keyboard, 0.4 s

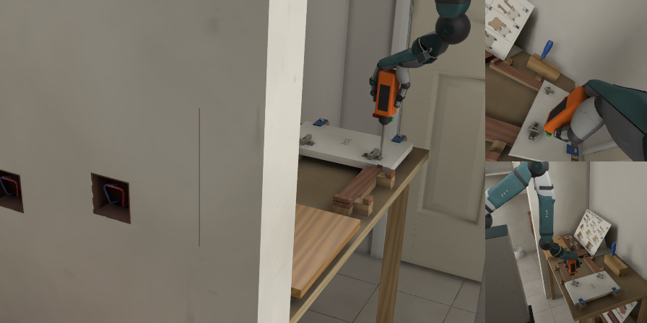R 355 636 1795, -13 99 -1, -72 -9 68, 35, tips 10 19 124, 24 67 125, 7 70 125. Base. Camera 825, 1 41 91, 100 -2 0

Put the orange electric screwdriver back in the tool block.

> x15
